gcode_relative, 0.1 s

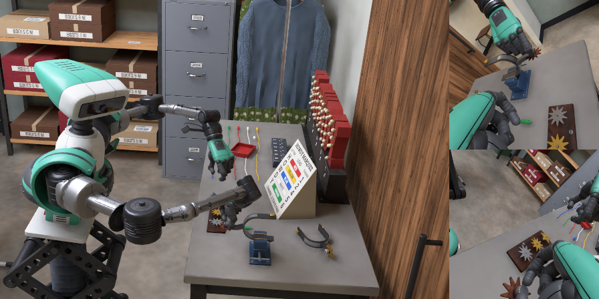R 512 -113 114, -1 6 -100, -34 94 6, 4, tips 19 33 106, 18 59 108, 6 45 63, -10 43 56, -22 42 51. L 481 124 151, 1 -3 -100, -45 89 -3, 30, tips 16 -16 107, 16 -78 107, 6 -44 75, -10 -40 66, -22 -39 60. Base. Camera 438 -1522 1033, 4 91 -42, 100 -2 5

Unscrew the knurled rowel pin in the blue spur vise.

T1 G91 G1 X0.0 Y0.0 Z0.0 A0.0 B-0.2 C11.7 S0.0
T2 G91 G1 X0.0 Y0.0 Z0.0 A0.0 B0.0 C0.0 S30.1
